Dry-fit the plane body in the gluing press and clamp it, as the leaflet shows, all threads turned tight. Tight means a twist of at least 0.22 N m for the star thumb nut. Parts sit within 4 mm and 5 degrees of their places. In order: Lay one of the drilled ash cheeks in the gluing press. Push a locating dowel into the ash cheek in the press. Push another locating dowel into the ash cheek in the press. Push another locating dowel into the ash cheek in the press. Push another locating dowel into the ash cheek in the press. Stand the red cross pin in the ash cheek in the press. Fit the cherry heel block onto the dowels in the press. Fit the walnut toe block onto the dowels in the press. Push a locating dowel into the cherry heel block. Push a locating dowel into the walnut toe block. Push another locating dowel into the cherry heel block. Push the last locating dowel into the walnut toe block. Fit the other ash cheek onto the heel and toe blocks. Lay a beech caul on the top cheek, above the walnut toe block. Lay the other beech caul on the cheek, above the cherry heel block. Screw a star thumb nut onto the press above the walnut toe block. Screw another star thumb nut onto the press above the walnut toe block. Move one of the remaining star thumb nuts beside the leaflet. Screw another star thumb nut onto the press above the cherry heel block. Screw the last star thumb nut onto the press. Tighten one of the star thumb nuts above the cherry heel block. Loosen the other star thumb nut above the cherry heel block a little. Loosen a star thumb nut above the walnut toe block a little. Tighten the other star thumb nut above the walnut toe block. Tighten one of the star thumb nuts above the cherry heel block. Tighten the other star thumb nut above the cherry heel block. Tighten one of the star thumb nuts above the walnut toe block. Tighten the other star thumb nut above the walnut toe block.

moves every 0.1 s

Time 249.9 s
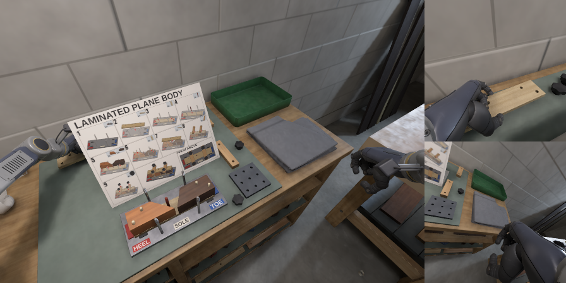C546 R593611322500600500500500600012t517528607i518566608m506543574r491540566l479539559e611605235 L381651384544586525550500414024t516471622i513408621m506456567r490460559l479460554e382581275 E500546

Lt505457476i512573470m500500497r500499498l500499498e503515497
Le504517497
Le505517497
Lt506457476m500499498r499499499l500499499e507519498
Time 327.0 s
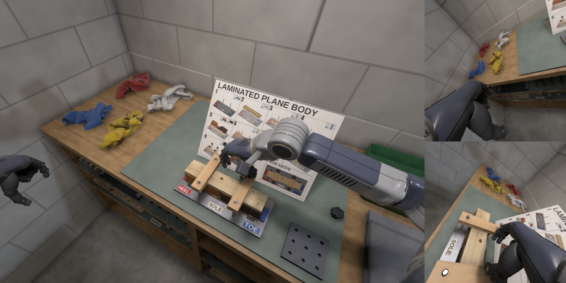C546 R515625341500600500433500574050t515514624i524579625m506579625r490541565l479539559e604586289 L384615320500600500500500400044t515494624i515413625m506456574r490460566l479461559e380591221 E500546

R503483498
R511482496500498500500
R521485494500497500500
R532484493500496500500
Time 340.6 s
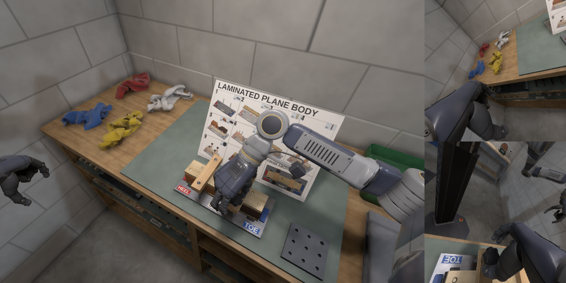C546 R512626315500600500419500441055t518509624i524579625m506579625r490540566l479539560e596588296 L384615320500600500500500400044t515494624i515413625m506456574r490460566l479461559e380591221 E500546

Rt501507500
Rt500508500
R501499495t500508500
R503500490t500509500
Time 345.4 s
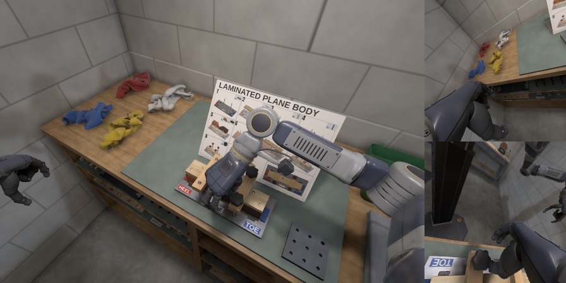C546 R507626317501600500419501441043t510521624i524579625m506579625r490540566l479539560e592587299 L384615320501600499500499400044t515494624i515413625m506456574r490460566l479461559e381591222 E500546

R525500493t500489500
R513499492t505493500
Rt506499500
Rt505503500
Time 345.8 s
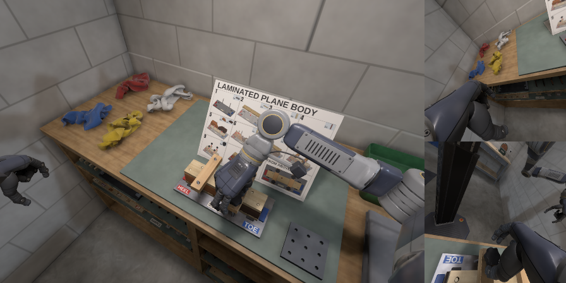C546 R512626315500600500419500441054t512510624i524579625m506579625r490540566l479539560e596588296 L383615320500600500500500400044t515494624i515413625m506456574r490460566l479461559e380591222 E500546

hold
Rt504505500
R502499499t502502500i500496500m500496500
R505497501t501501500i500495500
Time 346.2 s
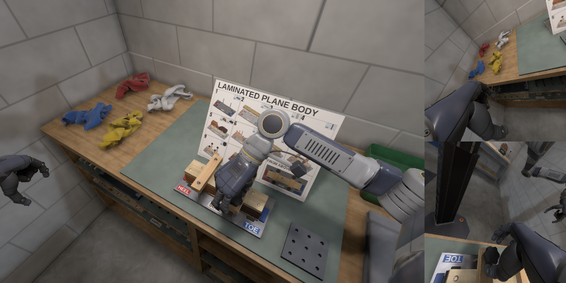C546 R512625315500600500419500441051t514511624i524577625m506577625r490540566l479539560e596588295 L384615320500600500500500400044t515494624i515413625m506456574r490460566l479461559e380591221 E500546

R508496504i500495500m500495500
R506497504i500496500m500495500
Ri500496500m500496500
Ri500496500m500496500
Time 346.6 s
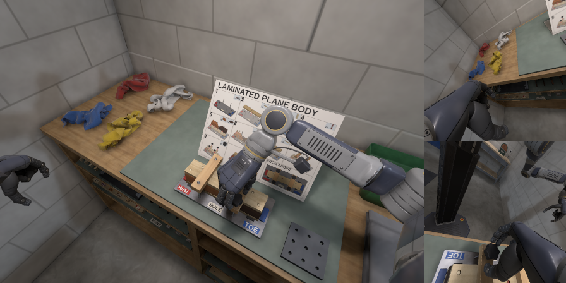C546 R514624317500600500419500441045t515512624i524572625m506572625r490540566l479539560e596587295 L384615320500600500500500400044t515494624i515413625m506456574r490460566l479461559e380591221 E500546

R501499499500503500500i500496500m500496500
R501500499500517500500i500496500m500496500
R501500499501531500500i500496500m500496500e519505479
R502499499501538500500i500496500m500496500
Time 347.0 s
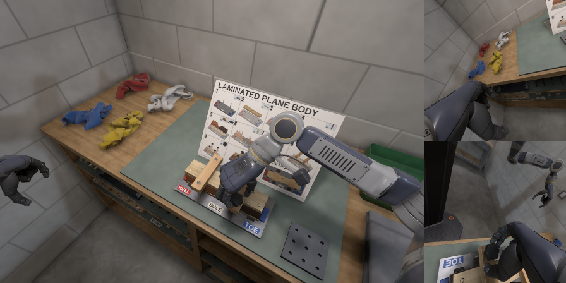C546 R514625317501600500405501469040t515512624i525567625m506567625r490540566l479539560e601589291 L384615320500600500500500400044t515494624i515413625m506456574r490460566l479461559e380591221 E500546

R502499499500540500500i499501500m500495500
R501500500500541500500t501513499i498496499m500495498l500500499
R501500501501538500500t502528495i498488497m499488495r500500497l500500497e513501482
R502500501501523501500t503540488i498481494m499481491
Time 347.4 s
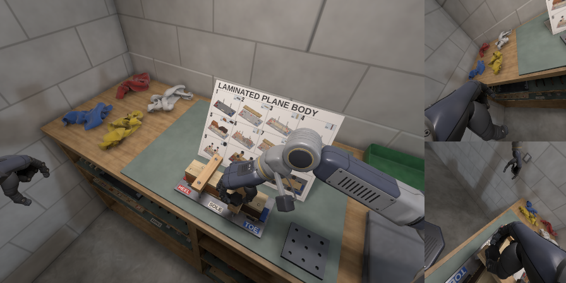C546 R514625317501600500403501524029t514521623i524564625m507567626r490540564l479539558e608591282 L384615320500600500500500400044t515494624i515413625m506456574r490460566l479461559e380591222 E500546

R503499501501509501500t504538485i498481492m498478489r500500497l501500497
R503500502500502500500t506541484i497479492m498475488r500500497l501501498
Rt507540484m498474488l501501498
Ri496479492r500500497l500500498
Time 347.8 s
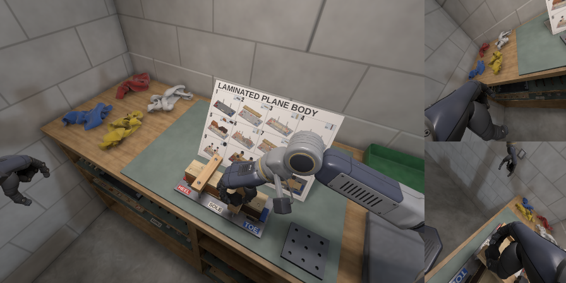C546 R514625317500600500404500527027t514522624i525563625m503565625r490540561l479540555e608591281 L384615320500600500500500400044t515494624i515413625m506456574r490460566l479461559e380591222 E500546

R503500501501503499500t507541483l500500498
R502500500500514500500t505538485m505483492r500501497l500500498
R502500499500527500500t505539484i494477491l500501498
R502500499500533500500t506541483i494477490m505482491r500501498l500501498
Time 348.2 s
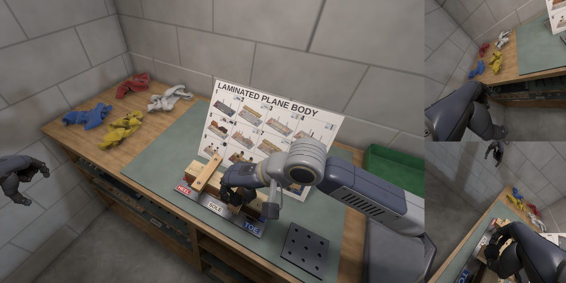C546 R514625317500600500414500552026t512523623i525563625m504564625r490541557l478541552e608592279 L384615320500600500500500400044t515494624i515413625m506456574r490460566l479461559e380591221 E500546

R501501498500535500500t508540483r500501499
R501501498500535500500m500478489l500501499
R501500497500533500500e482510515
R501500497499521499500t516540483r499501499
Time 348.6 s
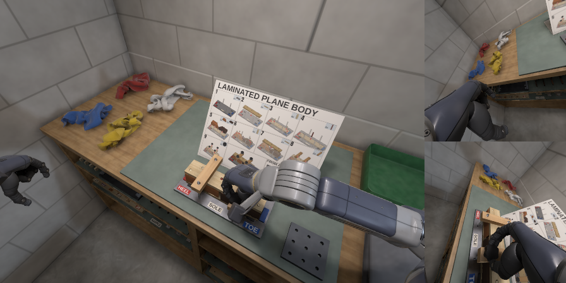C546 R514625318500600501445499583025t506524623i528561625m512565625r490542557l478542551e603597281 L384615320500600500500500400044t515494624i515413625m506456574r490460566l479461559e380591221 E500546

R500500497499508499500
Rt520541483i492478491r500501499
hold
Rt520541482i494477490m494476488
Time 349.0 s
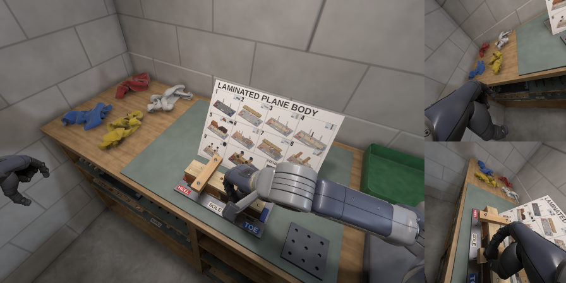C546 R514624318500600501451499587027t511522624i523564626m510564626r490543556l478542551e602597283 L384615320500600500500500400044t515494624i515413625m506456574r490460566l479461559e380591221 E500546

hold
R500501496499507500500t516542481m496478489
R498501495499523500500i490475488m499482491
R496500494499528500500i488474487m502485492
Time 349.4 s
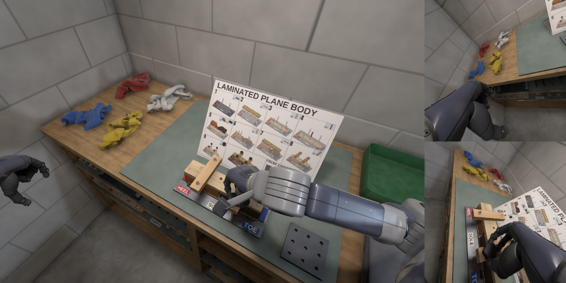C546 R515624318500600501470499596025t515523624i525565626m504560624r490543556l478542551e598599286 L383615320500600500500500400044t515494624i515413625m506456574r490460566l479461559e380591221 E500546

R496500495500517500500
Rt513541482i496472488
R496501496499501500500
hold
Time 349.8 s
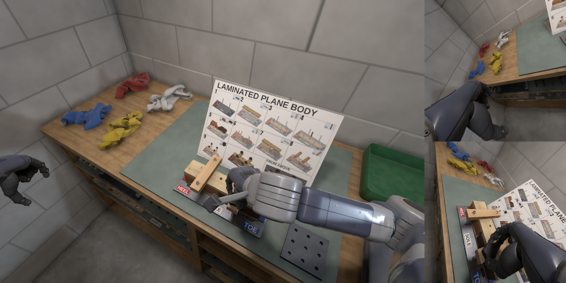C546 R515624318501600502480499598025t517523624i529564625m507561625r490543556l478542551e593601288 L383615320500600500500500400044t515494624i515413625m506456574r490460566l479461559e379591221 E500546

Ri491471487
R494501496499507500500e490500509
R495501496499523500500e472506518
R495501496499533501500t511542481i496472487m499484492e460509521
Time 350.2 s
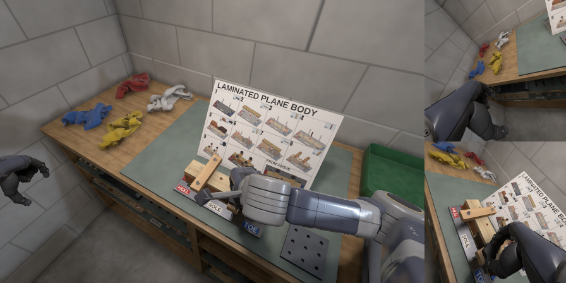C546 R515624318501600501502499600026t518522624i523566626m506561625r490543556l478542551e589601292 L383615320500600500500500400044t515494624i515413625m506456574r490460566l479461559e380591221 E500546

R494501496499530501500e470483532
R494501497499525500500e482447543
R495501498499523500500t510541482i500472489e482437540
R496500498499516500500e485460523
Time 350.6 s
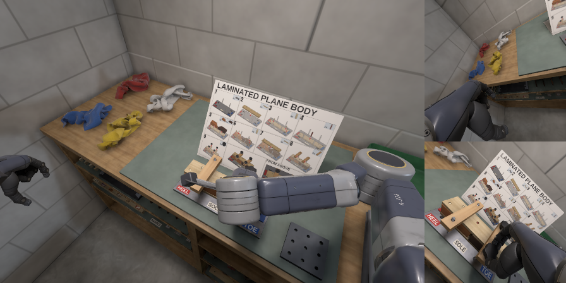C546 R515624317501600501537499593026t517523624i518567626m504561624r490543556l478542551e580585307 L383615320500600500500500400044t515494624i515413625m506456574r490460566l479461559e379591221 E500546

Re492487508
R496500498499502501500
hold
Rt507534487i502476491m501487494
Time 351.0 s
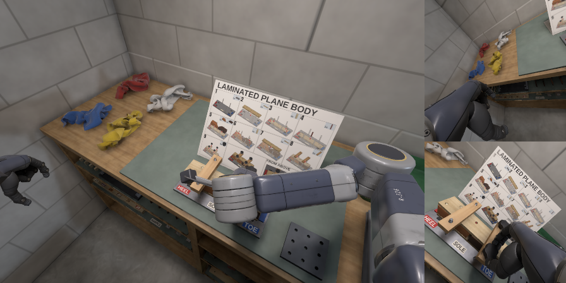C546 R515624317501600501539499592027t517523624i518567626m504561625r490543556l478542551e579581308 L383615320500600500500500400044t515494624i515413625m506456574r490460566l479461559e379591221 E500546

R496501499500498501500t503514497i501491498m501495498e500495501
R497501499500495501500t500499500i499501500m500501500e506488501
R497501499499492500500t500498500i498502500m500502500e507483501
R497501499499489500500t500497500i499503500m500503500e509480500
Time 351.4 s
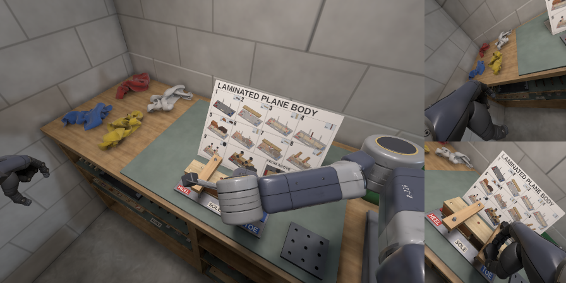C546 R515625318500600501531499595032t516520624i518569626m504564625r490543556l478542551e581577309 L384615320500600500500500400044t515494624i515413625m506456574r490460566l479461559e380591222 E500546

R498501499499486500500t501496500i499503500m500503500
R499500498499482500500t500492500i501510500m500513500r500498503l500499501e518487493
R500499498500474500500t499495500i503507499m501514499r500498506l501498505
R501499498500466500500t499499500i504504499m502512499r500499505l500498504e538482478
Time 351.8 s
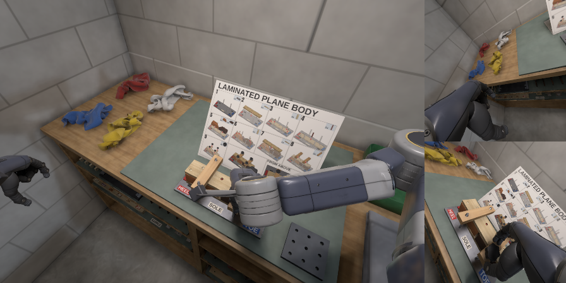C546 R514625317500600500499500600049t516514624i520577625m505578625r490541560l478540554e590570305 L384615320500600500500500400044t515494624i515413625m506456574r490460566l479461559e381591221 E500546

R502500498500463500500t499502500i504500499m502503500r500500503l501499506
R502500499500462500500i503500500m501498501r500500502e540480469
R502500499500462500500r500500502l501499503
R501500499500464500500r500500502l500500502
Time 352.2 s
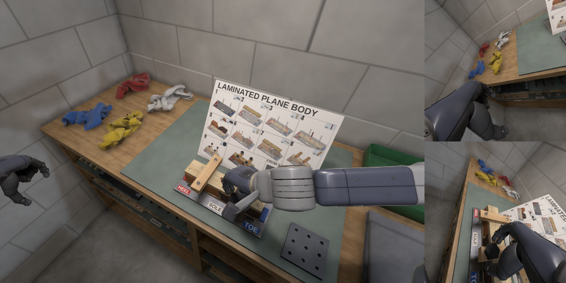C546 R514625317501600500446500584047t516516624i524578625m506578625r490541563l479539559e605562293 L384615320500600500500500400044t515494624i515413625m506456574r490460566l479461559e380591221 E500546

R501499499500477501500r500500502l500500501
R501499500500491501500r500500502
hold
Rr500500501
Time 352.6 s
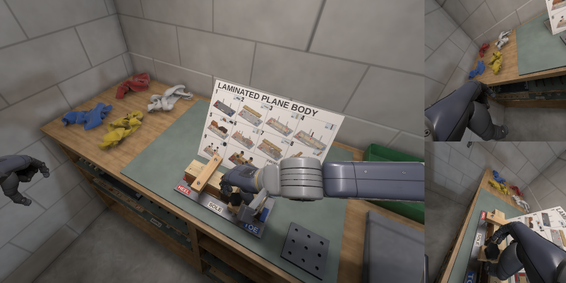C546 R514625317500600500434500575047t516516624i524578625m506578625r490541565l479539559e609558289 L384615320500600500500500400044t515494624i515413625m506456574r490460566l479461559e380591221 E500546

R501499499500499500500t499503500i500497500m500496500
R500499499500492500500t499504500i500495500m500495500
R500500499499484500500t500504500m500495500
R501500500499480500500t500504500i500496500m500495500e501478496
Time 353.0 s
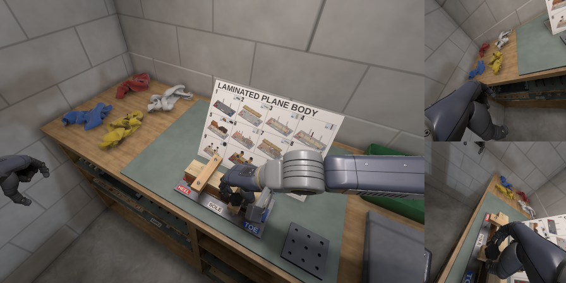C546 R514625317500600499423501563038t515520624i524573625m506572625r490541566l479539559e610555288 L384615320500600500500500400044t515494624i515413625m506456574r490460566l479461559e380591221 E500546

R501499500500481500500i500496500m500495500
R500499500500488501500t500503500i500496500m500495500
R501500499500495501500t500503500i500496500m500499499
R501500498t500499500i500496500
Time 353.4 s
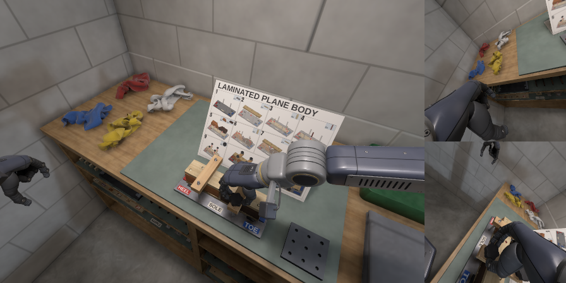C546 R514625317500600499414500551032t515522624i524569625m506569625r490541566l479539559e610550287 L384615320500600500500500400044t515494624i515413625m506456574r490460566l479461559e380591221 E500546

R501500498500501500500t500504500i500498500m500496499
R501500498500511499500t502521494i499490497m500487496r500500498l500500498
R501500498500523499500t504537487i498482494m499481493r500500497
R501500498500529500500t506541482i497479492m499478490l501500497
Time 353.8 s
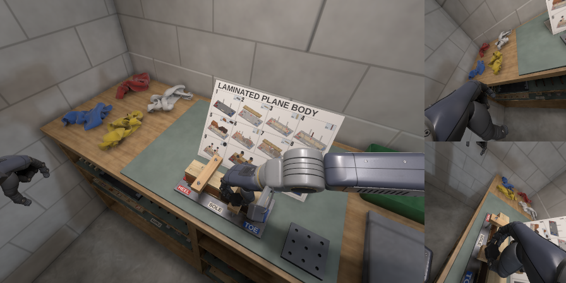C546 R514625317501600499427501568027t511525624i524566625m506568625r490541563l479539558e610553288 L384615320500600500500500400044t515494624i515413625m506456574r490460566l479461559e380591221 E500546

R501499499501530500500t508541482i497479493m499476490r500500497
R501499500501520500500t511540482m499475489l501501498
Rt514540482r500500497l500500498
R501499500500502500500t516540482l500500498
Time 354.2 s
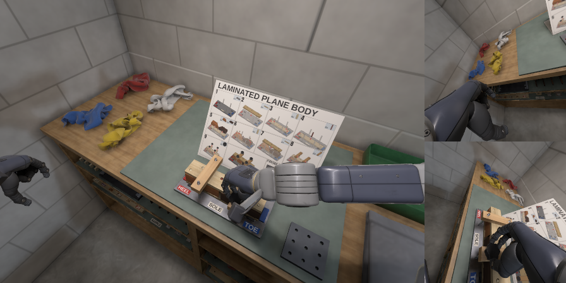C546 R514625317500600500445500583023t507527623i526565625m502564625r491541560l479540555e607560292 L384615320500600500500500400044t515494624i515413625m506456574r490460566l479461559e380591221 E500546

Rt517540481i495480492m502480490r499500497l500500498
hold
Rt517540481r500501498l500501498
hold
Rt517541481i494479492r500501499
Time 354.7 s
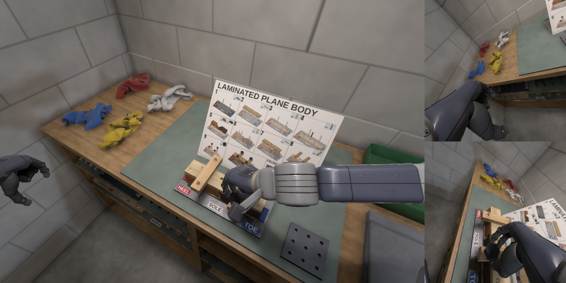C546 R514625317500600500445500583023t508527623i526565625m504564625r490541557l479541552e607560292 L384615320500600500500500400044t515494624i515413625m506456574r490460566l479461559e380591222 E500546

hold
Rt518541480i494478491r499501499l500501499
R500499499500502500500
R500499499500509500500e494503507
R500499499500517500500t519541480r500501499
R500499499500515500500
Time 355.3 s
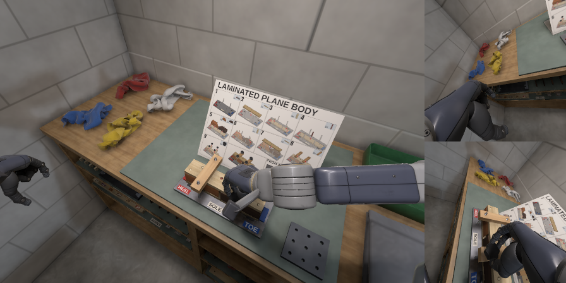C546 R514624317500600500455500589023t507527623i525565625m504564625r490542556l478542551e605561294 L384615320500600500500500400044t515494624i515413625m506456574r490460566l479461559e380591222 E500546

Rt522541480
hold
hold
R500499499500496500500t515525492i497487496m501488495
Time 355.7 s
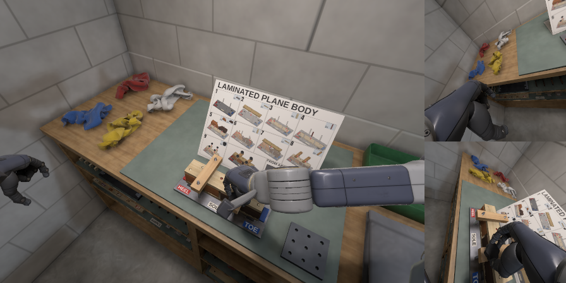C546 R514624317500600500459500591023t506527623i525565625m504564625r490543556l478542551e604562295 L384615320500600500500500400044t515494624i515413625m506456574r490460566l479461559e380591221 E500546

R500499499500490500500t501502500i500499500m500499500e507491493
R500499499500488500500t500499500i500501500m500501500
R500499498500489500500t499498500i500502500m500503500
R500499499500496500500t499498500i500503500m500504500
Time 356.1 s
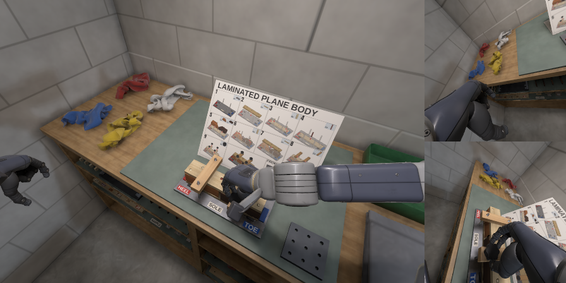C546 R514625317500600500444500583028t506524623i525567625m504566625r490543556l478542551e607559292 L384615320500600500500500400044t515494624i515413625m506456574r490460566l479461559e380591221 E500546

R501498499500504500500t502494500i500507500m500507500r500499502l500499501
R501491499500512500500t505490500i499512500m501512500r500499504l500499504
R503483499500517500500t506493501i499508500m501509500l500499503
R509483498500512500500t505497501i499504500m502504500r500499506l501499505
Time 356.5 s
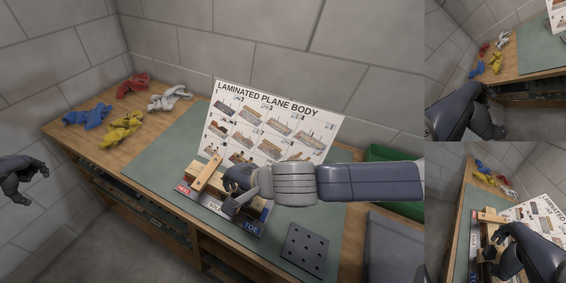C546 R514622317500600499454500589045t510516624i525576625m505576625r490542559l478541554e605559294 L384615320500600500500500400044t515494624i515413625m506456574r490460566l479461559e380591221 E500546

R518487498t504500501r500500504e514487484
R530490497500501501500m501500500r500501503l500500503
R540490496r500500502l500500502
R547489496499500501500
